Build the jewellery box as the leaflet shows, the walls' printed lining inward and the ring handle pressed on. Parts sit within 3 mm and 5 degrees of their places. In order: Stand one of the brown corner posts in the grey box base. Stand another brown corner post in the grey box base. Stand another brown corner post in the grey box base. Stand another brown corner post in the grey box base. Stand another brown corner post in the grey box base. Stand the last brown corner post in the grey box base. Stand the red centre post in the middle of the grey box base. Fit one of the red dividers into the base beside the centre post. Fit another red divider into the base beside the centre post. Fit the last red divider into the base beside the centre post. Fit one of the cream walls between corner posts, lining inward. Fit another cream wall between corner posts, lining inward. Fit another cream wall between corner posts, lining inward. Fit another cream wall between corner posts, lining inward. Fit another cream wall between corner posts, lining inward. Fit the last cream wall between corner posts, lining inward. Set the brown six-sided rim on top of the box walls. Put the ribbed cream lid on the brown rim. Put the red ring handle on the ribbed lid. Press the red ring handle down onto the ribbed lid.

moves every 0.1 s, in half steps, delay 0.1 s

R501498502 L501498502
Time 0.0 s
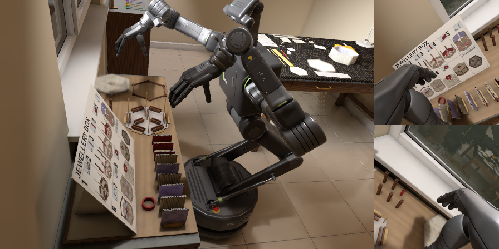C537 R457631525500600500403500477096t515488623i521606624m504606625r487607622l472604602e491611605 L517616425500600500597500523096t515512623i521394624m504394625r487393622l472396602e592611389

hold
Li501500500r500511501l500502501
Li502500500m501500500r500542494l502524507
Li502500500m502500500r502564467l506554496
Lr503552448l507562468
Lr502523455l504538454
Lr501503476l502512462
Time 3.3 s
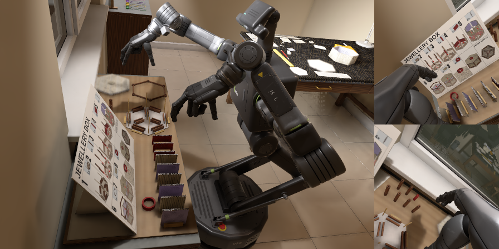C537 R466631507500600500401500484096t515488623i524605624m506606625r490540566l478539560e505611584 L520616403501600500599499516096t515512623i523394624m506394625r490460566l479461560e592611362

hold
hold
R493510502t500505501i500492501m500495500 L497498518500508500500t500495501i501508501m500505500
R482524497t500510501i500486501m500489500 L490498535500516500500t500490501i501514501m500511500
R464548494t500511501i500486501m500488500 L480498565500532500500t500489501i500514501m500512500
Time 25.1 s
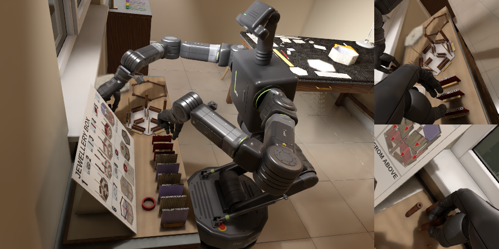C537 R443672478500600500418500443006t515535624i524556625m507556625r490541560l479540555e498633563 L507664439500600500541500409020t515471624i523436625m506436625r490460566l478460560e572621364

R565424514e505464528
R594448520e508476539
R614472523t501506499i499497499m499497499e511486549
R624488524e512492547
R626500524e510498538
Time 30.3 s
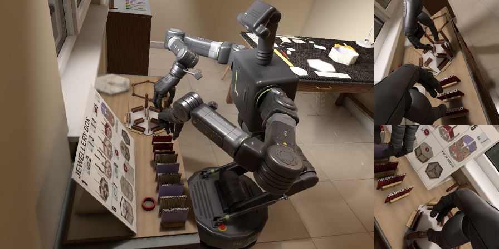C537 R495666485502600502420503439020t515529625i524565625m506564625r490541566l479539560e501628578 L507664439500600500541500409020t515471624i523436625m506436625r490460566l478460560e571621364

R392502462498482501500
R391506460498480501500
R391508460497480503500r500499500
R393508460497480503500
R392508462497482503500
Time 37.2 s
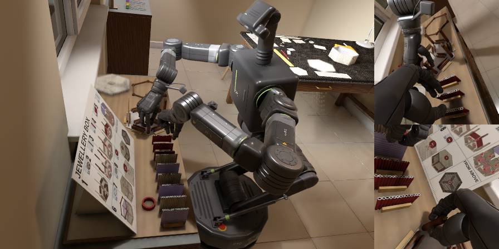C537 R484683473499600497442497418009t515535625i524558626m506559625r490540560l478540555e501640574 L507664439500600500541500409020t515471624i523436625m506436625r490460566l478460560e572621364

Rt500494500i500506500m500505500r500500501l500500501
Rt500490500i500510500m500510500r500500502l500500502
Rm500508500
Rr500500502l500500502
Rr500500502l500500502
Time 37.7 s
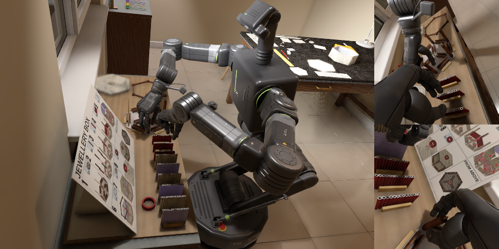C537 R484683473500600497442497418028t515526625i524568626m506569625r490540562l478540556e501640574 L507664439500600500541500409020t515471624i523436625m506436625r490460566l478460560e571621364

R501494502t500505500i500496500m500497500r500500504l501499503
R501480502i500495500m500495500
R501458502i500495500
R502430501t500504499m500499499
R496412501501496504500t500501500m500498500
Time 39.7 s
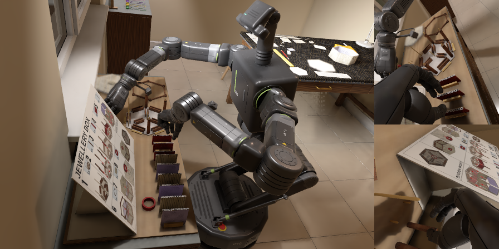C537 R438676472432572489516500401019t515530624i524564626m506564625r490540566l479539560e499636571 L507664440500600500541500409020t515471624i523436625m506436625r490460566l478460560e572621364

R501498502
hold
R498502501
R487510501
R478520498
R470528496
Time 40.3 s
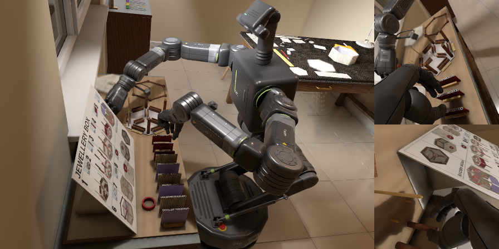C537 R436677472432572489516500401019t515530624i524564626m506564625r490540566l479539560e499637570 L507664439500600500541500409020t515471624i523436625m506436625r490460566l478460560e572621364

R469528493t500502500i500498500m500499500
R470524496t500505499i499497499m500498499r500500498l500500498
R480514499t500502500i500498500m500499500r499500500l500500499
Rt500499500i500501500l500500501
Ri500501500r500500501l500500501
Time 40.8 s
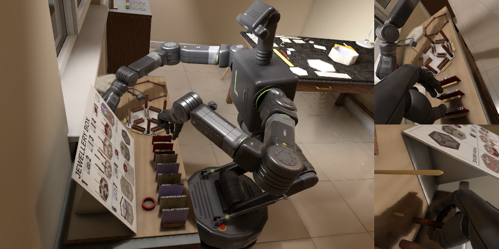C537 R429683470432572489516500401015t515533624i524562625m506563625r490540565l479539559e499641564 L507665439500600500541500409020t515471624i523436625m506436625r490460566l478460560e572621364

Rt500499500
Rt500504500i500495500m500495500
Ri500496500
Ri500495500m500495500
Ri500495500m500495500
Rt500499500i500495500m501500500
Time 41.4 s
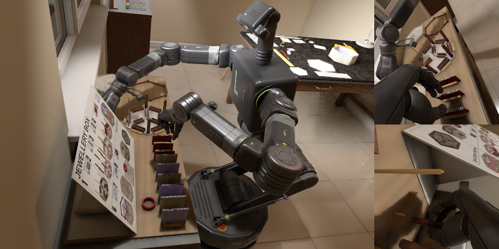C537 R429683470432572489516500401010t515534624i524559625m506558626r490540566l479539560e499641564 L507664439500600500541500409020t515471624i523436625m506436625r490460566l478460560e572621364

Rt500504499i500499499m500498499r500500499l500500499
Rt500507498r500500497l500500497
Ri499500499m500497499
Ri499498500r500500497
Rt500505499r500501498l501501498
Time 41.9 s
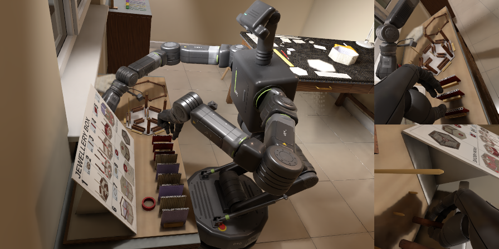C537 R429683470432572489516500401009t515534624i524558625m506558626r490540564l478539557e499641564 L507664439500600500541500409020t515471624i523436625m506436625r490460566l478460560e572621364

Rr500501498
hold
hold
R506486502498500508500
R510474503498500516500
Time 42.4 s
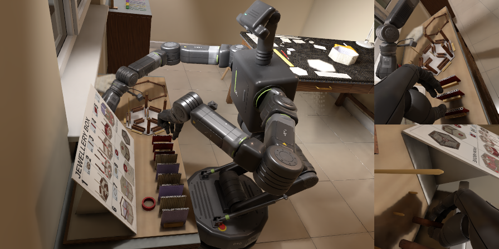C537 R429683470431571488516500401008t515534624i523557626m507558626r490541561l479540555e499641565 L507664439500600500541500409020t515471624i523436625m506436625r490460566l478460560e572621364

R514464504496500522500
R515462506496500524500e503492526
R523464506498500516500
R533464509
R548452515501500498500
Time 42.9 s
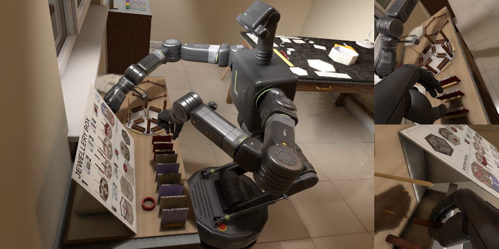C537 R433675471421560487516500401008t515534624i523557626m507558626r490541561l479540555e499639570 L507664440500600500541500409020t515471624i523436625m506436625r490460566l478460560e571621364

R557438526500500492500
R567428537502500486500
R571428542503500482500
R580446541504500478500i500498499r500501499l500500499
R587466532504500478500
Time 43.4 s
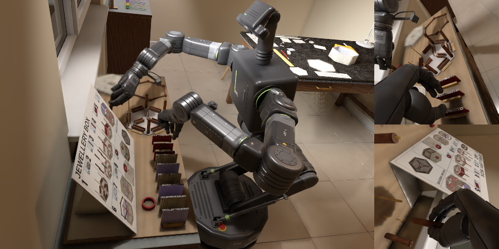C537 R448660478427567488516500401008t515534624i523557626m507558626r490541561l479540555e502632580 L507664440500600500541500409020t515471624i523436625m506436625r490460566l478460560e572621364

R577484523503500482500
R555496513501500488500e508488517
R529500506
hold
R504500501501500498500
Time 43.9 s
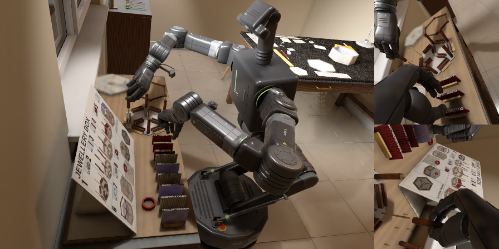C537 R462658482435575489516499401008t515534624i524557625m507558626r490542560l479540555e504628586 L507664440500600500541500409020t515471624i523436625m506436625r490460566l478460560e572621364

hold
hold
R502500501502498501500
R503502497506500500500
R503506497508500500500
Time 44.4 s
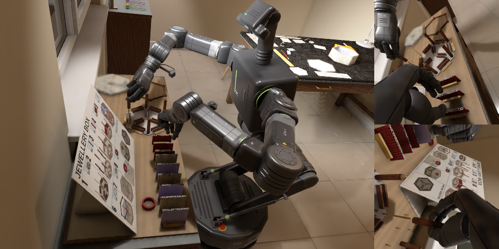C537 R462658482435575490516500401008t515534624i524557625m507558626r490542560l479540555e504627586 L507664440500600500541500409020t515471624i523436625m506436625r490460566l478460560e571621364

R503508497
R502510501
R503510503
R503510503
R501508502
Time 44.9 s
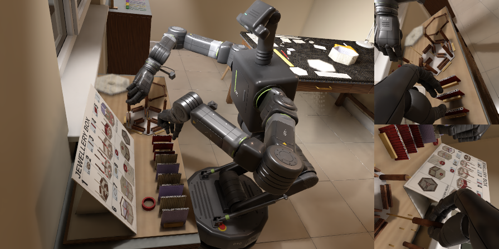C537 R462661481435576492516504401008t515534624i524557625m507558626r490542560l479540555e504628584 L507664440500600500541500409020t515471624i523436625m506436625r490460566l478460560e571621364

R502504501
hold
hold
hold
R501518502
R501542502
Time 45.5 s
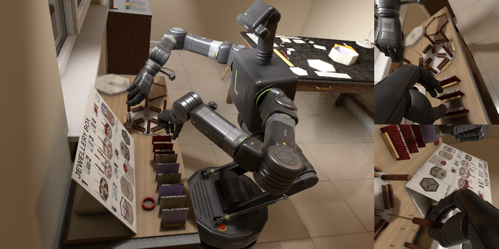C537 R462662481435576492516504401008t515534624i524557625m507558626r490542560l479540555e504629584 L507664440500600500541500409020t515471624i523436625m506436625r490460566l478460560e572621364

R501568502t501505499
R501576502
R501572502
R501558502t501504499
R502536501t500501500i500499500m500499500
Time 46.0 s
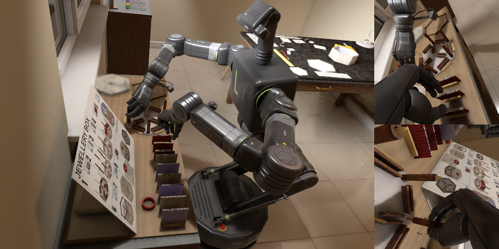C537 R462679482435576492516504401008t516534625i524557625m507558626r490542560l479540555e504637585 L507664440500600500541500409020t515471624i523436625m506436625r490460566l478460560e571621364

R502516501t500499500i500501500m500501500
Rt500499500m500502500
Rt500498500i500502500m500503500
Rt500497500i500503500m500503500
Rt500495500i500507500m500506500r500500501l500500501
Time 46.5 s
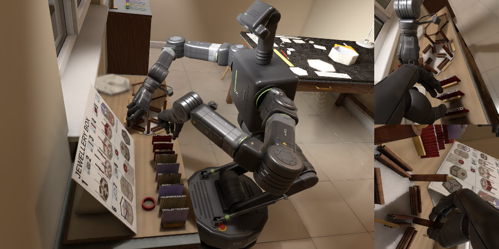C537 R462682481435576492516504401012t516532625i524559625m507560626r490542560l479540555e504640585 L507664440500600500541500409020t515471624i523436625m506436625r490460566l478460560e572621364

Rt500491500i500511500m500510500r500499503l500499502
Rt500493500i500509500r500498503l500498503
Rr500499503
Rl500500502
Rr500500502
R501490502t500506499i500495500m500494499l500501502
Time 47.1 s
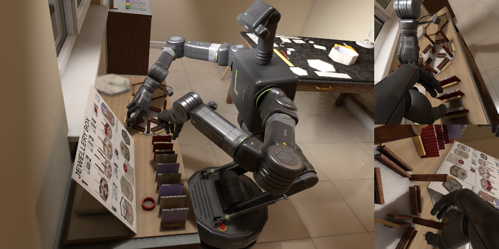C537 R462682481435576492516504401032t515524625i524570625m507571626r491540564l478539558e504640585 L507664440500600500541500409020t515471624i523436625m506436625r490460566l478460560e571621364

R501470502t500506500e496476499
R498442501i500495500
R493414502t500504499i500498499l501500499
R471414507498500501500t500501500i500499500l501500500
R432444514497500503500
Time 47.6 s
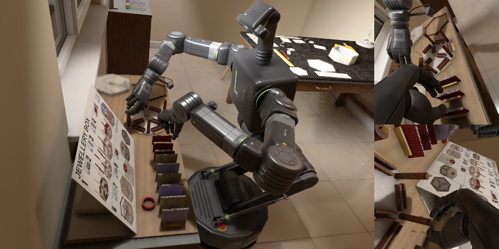C537 R461670481435575492516503401019t516530624i524564625m507565625r491540565l479539559e504634585 L507664440500600500541500409020t515471624i523436625m506436625r490460566l478460560e571621364

R402490519496500505500
R392528514494500507500
R411548507495500505500
R439548502496500505500
R467534499
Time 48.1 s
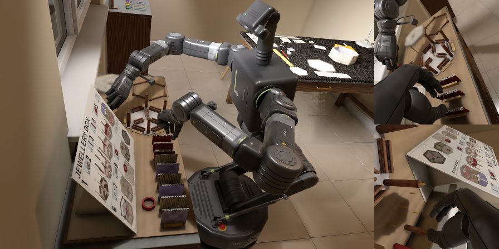C537 R438673484432573489516500401020t515530625i524564625m507565625r491540566l479539559e502636581 L507665440500600500541500409020t515471624i523436625m506436625r490460566l478460560e571621364

R488518499
hold
hold
hold
R492506500e498498493
R482514497498500499500
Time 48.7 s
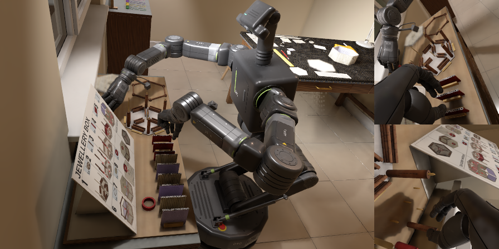C537 R436676484431572489516500401020t515530625i524564625m507565625r491540566l479539559e502638580 L507664440500600500541500409020t515471624i523436625m506436625r490460566l478460560e572621364

R470522496
R468528495t500501500i500498500m500498500
R468526495499500502500t500505499l500500499
R474520495t500501500l500499500
R486510498
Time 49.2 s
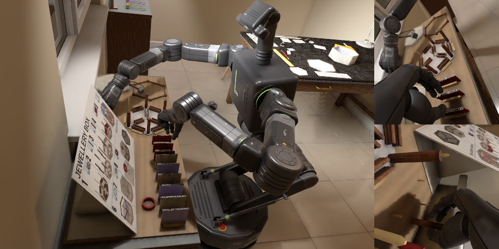C537 R428682482432572488516500401016t515532624i524563625m507563625r491540566l479539559e501640575 L507665439500600500541500409020t515471624i523436625m506436625r490460566l478460560e572621364

Rl500500501
R501498502
Rt500503500i500497500m500498500
Rt500505500i500495500m500495500
Rt500505500i500495500
Rt500505500i500494500m500495500
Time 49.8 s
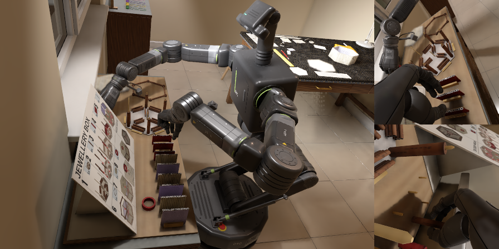C537 R427683482431572488516500401012t515533625i524560626m507561625r491540566l479539560e501642573 L507664440500600500541500409020t515471624i523436625m506436625r490460566l478460560e572621364

Rt500500499i500500499m500495500
Rt500505498i499497499m500499499l500500499
Rt500508498m499499499r499501498l500500497
Rr500500497
Rt500506499i499496499
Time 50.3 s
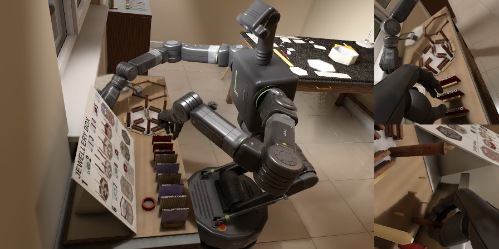C537 R427683482431572488516500401009t515535624i524559626m507558625r490540565l479539559e501642573 L507664439500600500541500409020t515471624i523436625m506436625r490460566l478460560e572621364

Rm500498499r500500497l500500498
hold
hold
R506486502498500508500r500501498l500501498
R510472503498500516500
R513462506496500522500
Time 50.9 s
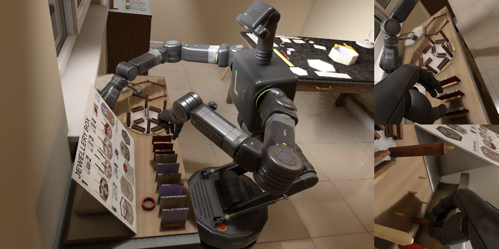C537 R427683482430571488516499401008t515535625i524559626m506558625r490541561l478540555e501641574 L507664439500600500541500409020t515471624i523436625m506436625r490460566l478460560e572621364

R517460505496500522500
R525462507498500516500
R537460510
R545452531501500498500e513472543
R552440554501500490500
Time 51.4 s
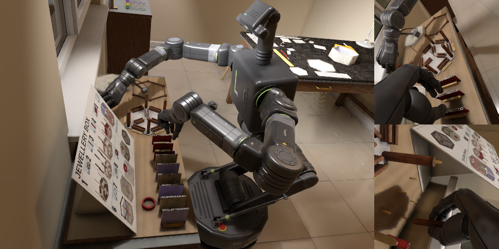C537 R432674483421560487516500401008t515535625i524559626m506558625r490541560l478540554e503640581 L507664440500600500541500409020t515471624i523436625m506436625r490460566l478460560e572621364

R552434576502500486500
R555436588503500482500
R568448583503500480500
R581464566504500478500
R578482542503500482500
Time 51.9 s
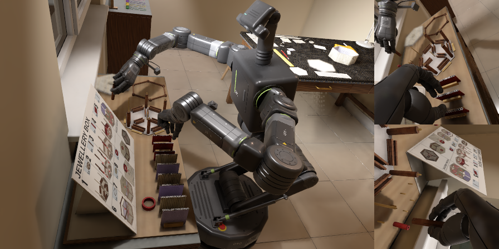C537 R446660500428568488516499401008t515535625i524559626m506558625r490541560l478540554e511630598 L507664440500600500541500409020t515471624i523436625m506436625r490460566l478460560e572621364

R561494521501500488500
R535500508
R514500502501500496500
hold
hold
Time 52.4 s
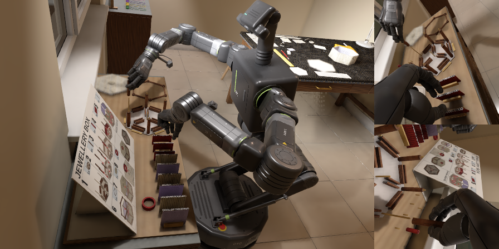C537 R458658506434575489516499401008t515535625i524559626m506558625r490541560l478540554e516629604 L507664440500600500541500409020t515471624i523436625m506436625r490460566l478460560e571621364

hold
hold
hold
R502498499
hold
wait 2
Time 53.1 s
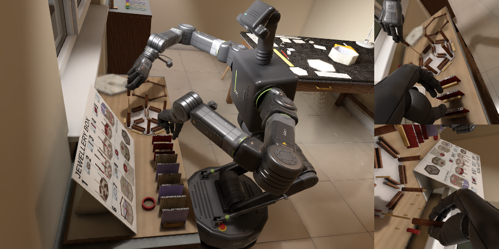C537 R458658505435575489516499401008t515535625i524559626m506558625r490541560l478540554e515629604 L507664440500600500541500409020t515471624i523436625m506436625r490460566l478460560e571621364

hold
R502500501499500498500e500494500
R502504501496500493500
R502506501
R502510501
R502510501
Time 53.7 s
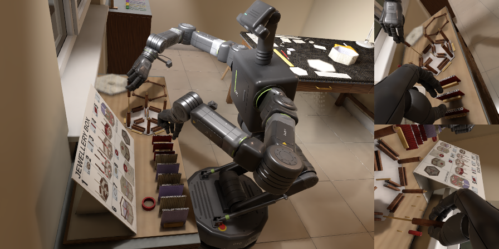C537 R458660505437577488516497401008t515535625i524559626m506558625r490541560l478540554e516628604 L507664440500600500541500409020t515471624i523436625m506436625r490460566l478460560e571621364

R502512501
R502510501
hold
hold
hold
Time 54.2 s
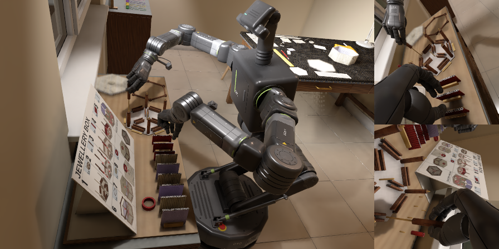C537 R458662505437577488516497401008t515535625i524559626m506558625r490541560l478540554e516630604 L507664440500600500541500409020t515471624i523436625m506436625r490460566l478460560e571621364

R502520501
R502542501
R502566501
R501574502
R501572502
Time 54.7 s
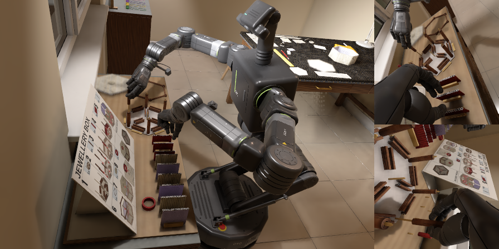C537 R458673505437577488516497401008t515535625i524558626m506558625r490541560l478540554e516635604 L507664440500600500541500409020t515471624i523436625m506436625r490460566l478460560e571621364

R502558501t501504499i500497499
R502534501t500501500i500499500m500499500
R502516501t500499500i500501500m500501500
R502504501t500499500m500502500
Rt500498500i500502500m500502500
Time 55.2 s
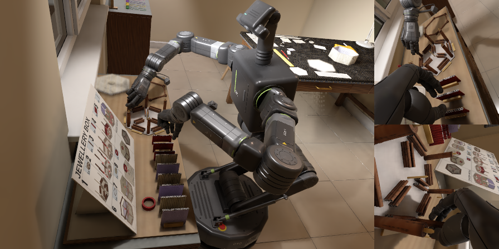C537 R458682505437577488516497401010t515534625i524559626m506559625r490541560l478540554e516639604 L507664440500600500541500409020t515471624i523436625m506436625r490460566l478460560e571621364

Rt500498500i500503500m500503500
Rt500495500i500506500m500506500r500500501l500500501
Rt500490500i500510500m500510500r500499503l500500502
Rt500492499i500508499m500508500r500498503l500500503
Rr500498503l500500502
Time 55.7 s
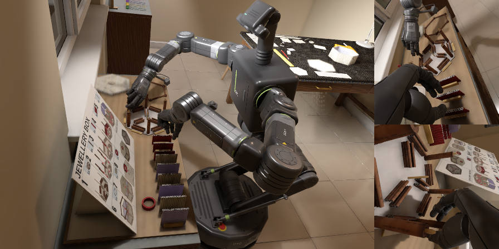C537 R458682505437577488516497401026t514527625i524568626m506568625r490541561l478540555e516639604 L507664440500600500541500409020t515471624i523436625m506436625r490460566l478460560e571621364

Rm500501500r500500502l500500502
R502490501t501505500i500495500m500495500r500501503l501499503
R502472501i500496500e498482501
R500446500i500496500m500495500e496470499
R493418496i500499500m500499500
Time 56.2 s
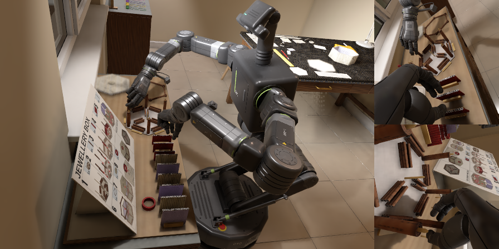C537 R458679505437577488516497401023t515528624i524566625m506566625r490540565l479539559e516638604 L507665440500600500541500409020t515471624i523436625m506436625r490460566l478460560e571621364

R477410487499500502500t500499500m500499500
R440442471501500504500t500501500m500499500
R410490459502500507500t500504499i500498500m500497499r500500498l500500498
R402536456502500509500t499500500i500501500m500499500r500500501l500499500
R417562469501500511500t500499500i500499500m500501500r500500501l500500501e468528442
